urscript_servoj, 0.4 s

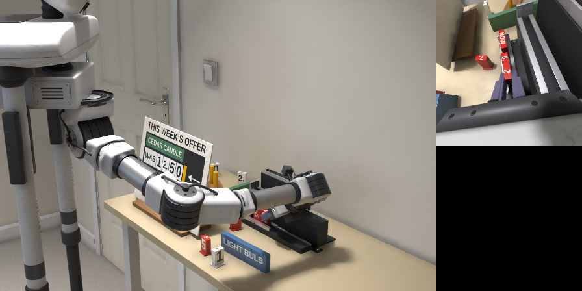R joints 48 75 -90 81 -54 93 -95, 709 69 49, -49 61 -63, 78 63 0, 13. Torso joints 674. Base. Camera 618 -1460 753, -3 95 -31, 100 3 0
servoj([0.8381, 1.3089, -1.5672, 1.4150, -0.9429, 1.6207, -1.6599])
rq_move(226)
set_torso([0.674])
set_base([0.000, 0.000, 0.0000])

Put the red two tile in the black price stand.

servoj([0.8455, 1.2987, -1.5742, 1.4580, -0.9496, 1.5930, -1.6364])
rq_move(191)
set_base([0.000, 0.000, 0.0001])
